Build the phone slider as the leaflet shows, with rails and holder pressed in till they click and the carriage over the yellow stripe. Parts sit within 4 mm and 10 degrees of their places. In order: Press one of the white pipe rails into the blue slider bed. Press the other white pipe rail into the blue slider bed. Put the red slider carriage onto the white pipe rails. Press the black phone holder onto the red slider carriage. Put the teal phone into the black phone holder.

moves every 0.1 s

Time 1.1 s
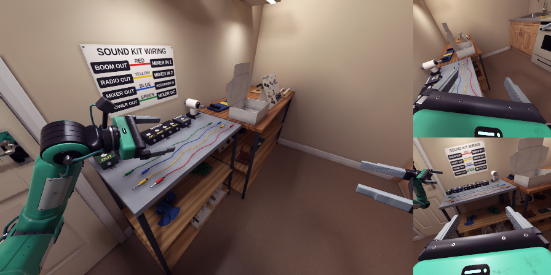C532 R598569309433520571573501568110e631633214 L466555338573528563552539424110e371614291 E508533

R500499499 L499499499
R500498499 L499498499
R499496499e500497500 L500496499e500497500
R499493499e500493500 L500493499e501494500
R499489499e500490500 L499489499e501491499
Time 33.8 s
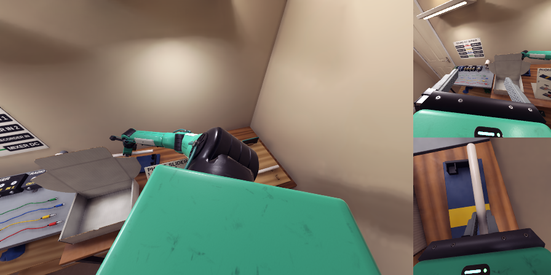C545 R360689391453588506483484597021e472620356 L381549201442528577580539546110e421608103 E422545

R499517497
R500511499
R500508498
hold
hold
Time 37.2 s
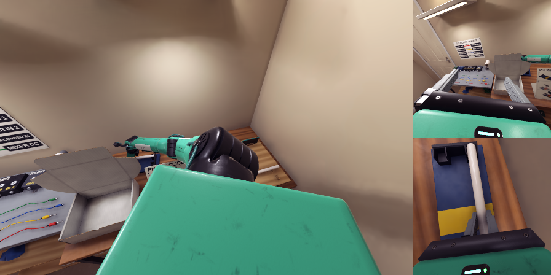C545 R359702391453588506483484597021e465621350 L381549201442528577580539546110e421608103 E422545

R502498499500500500513
hold
hold
hold
R501498499e496502495
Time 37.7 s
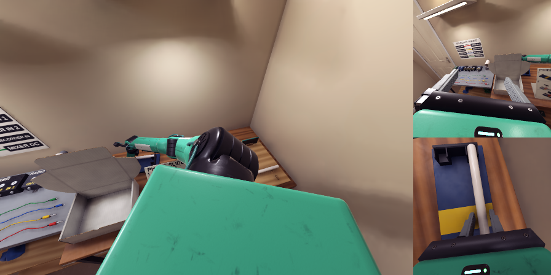C545 R359702392453588506483484597034e464621351 L381549201442528577580539546110e421608103 E422545

R501489499e502501500
R503478499e509498508
R512466505
R521460509499500500500
R529459512498499499500
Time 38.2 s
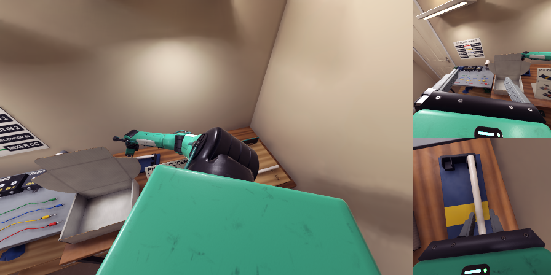C545 R363688394453588506483484597034e475620358 L381549201443528577580539546110e421609103 E422545

R534461514497499499500
R538464514496499499500
R540467513496498499500
R543469512497498498500e538483518
R546472510497498498500
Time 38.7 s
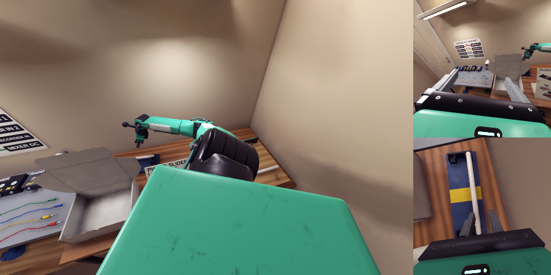C545 R384669401455589501480489597034e496611370 L381549201443528577580539546110e421609103 E422545

R548475509496499498500
R550477509496499498500
R551480508496498498500
R551483506496498498500
R548487504496499498500
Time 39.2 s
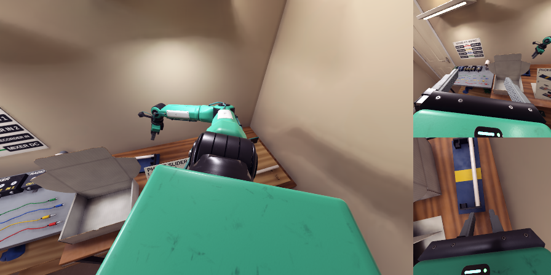C545 R410658406459591494478496597034e520593379 L381549201443528577580539546110e421608103 E422545

R543490502496499499500e529473504
R542492500496498499500e531496494
R548493499496498498500e535510487
R554495500496498498500e538513483
R556497499497498498500e537512481
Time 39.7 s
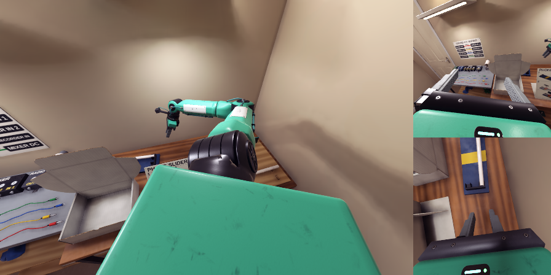C545 R436654407461591486474504597034e540590375 L380549201443528577580539546110e421608103 E422545

R556499497497499497500
R555501495496499497500
R554503494496498498500
R554505493497498498500
R555507492497499498500e529511473
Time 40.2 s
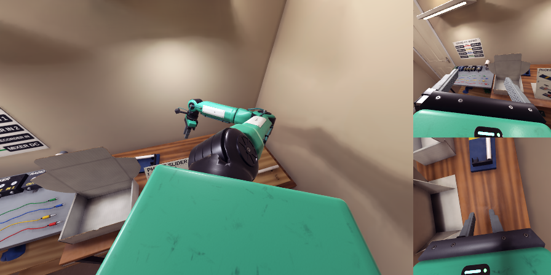C545 R465655405465592480472511595034e559595362 L380549201443528577580539546110e420609103 E422545

R555509491497499498500e525519469
R554510489497498498500e524516469
R553511488497498498500e521517468
R552512488498499498500e519517467
R551513487498499499500e516520464
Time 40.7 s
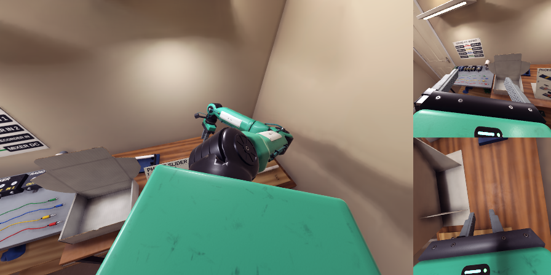C545 R494661400469592475470516594034e572605344 L380549201443528577580539546110e420609103 E422545

R551514485e516515465
R550515484499500499500e518506468
R550515484e516505468
R550516484e511512465
R549517483e511509466
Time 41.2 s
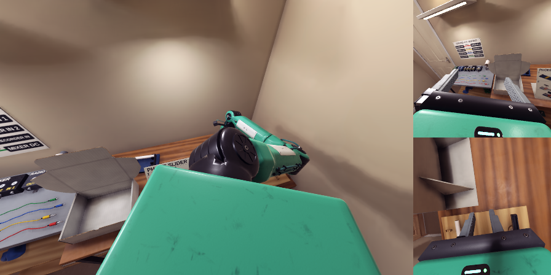C545 R522670392470591473470518594034e581611325 L380549201442528577580539546110e420609103 E422545

R548516482e513500470
R548516482e513496472
R547517481e506506470
R547517480e503510470
R546517479e505503473
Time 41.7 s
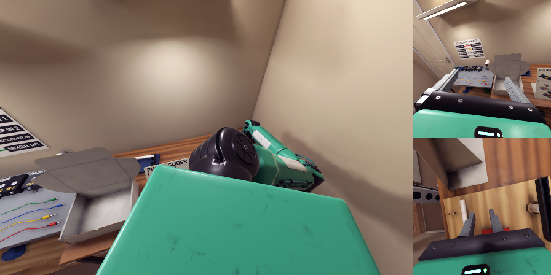C545 R548680382470591473470518594034e586613308 L380549201443528577580539546110e420609103 E422545

R546517479e508496477
R545517478e508494479
R544517478e506495481
R540516479e501501482
R533515482501500500500e495511484
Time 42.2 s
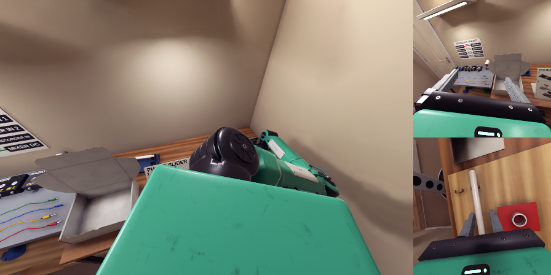C545 R573689371470591473470518594034e588612297 L380549201442528577580539546110e420609104 E422545

R522513488e494510489
R513511492
R506509496
R503507498
hold
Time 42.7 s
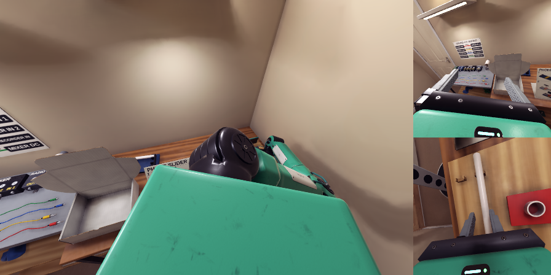C545 R580695367470591473470518594034e587615294 L380549201442528577580539546110e420609104 E422545

hold
hold
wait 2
R500500500
R500501501
hold
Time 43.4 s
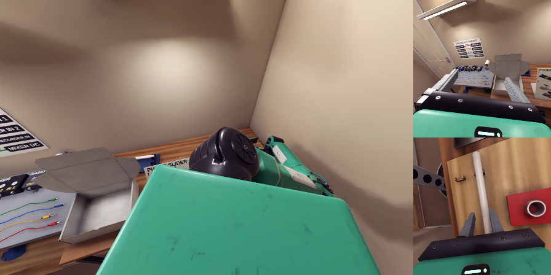C545 R580696367470592473470518594034e587615294 L380549201442528577580539546110e420609104 E422545

hold
hold
R500509499
R501519499499500500500
R501521500
R500518501
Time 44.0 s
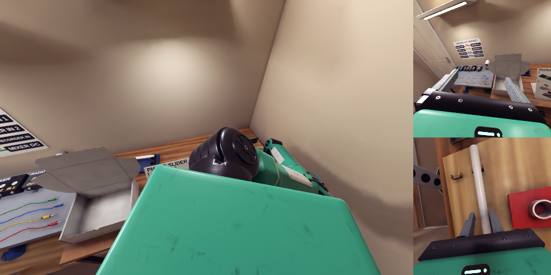C545 R580702367470591472470518593034e585617297 L380549201443528577580539546110e420609104 E422545

R500513500
R501508499e496506500
hold
hold
hold
